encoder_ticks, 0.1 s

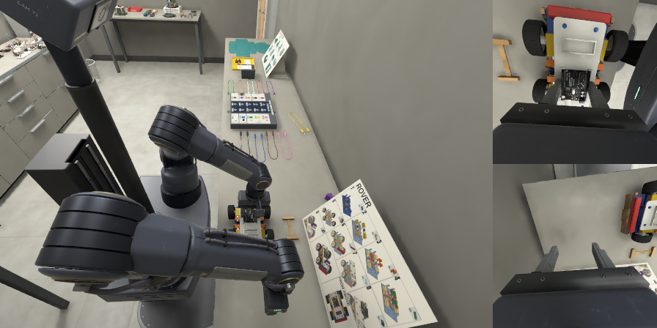R joints -19 8 -24 118 -20 55 8, 359 -271 192, 0 0 -100, 2 100 0, 66. L joints -76 60 -61 118 46 50 79, 334 37 90, -8 0 -100, -100 1 8, 52. Torso joints 523. Base. Camera 263 -437 853, 7 70 -71, 100 -5 4
1832,2139,1773,3387,1816,2674,2137,66,1184,2731,1353,3390,2572,2619,2945,52,523,0,0,2048

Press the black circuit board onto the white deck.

1832,2139,1773,3386,1816,2675,2137,66,1190,2712,1360,3408,2593,2583,2918,42,523,0,0,2048
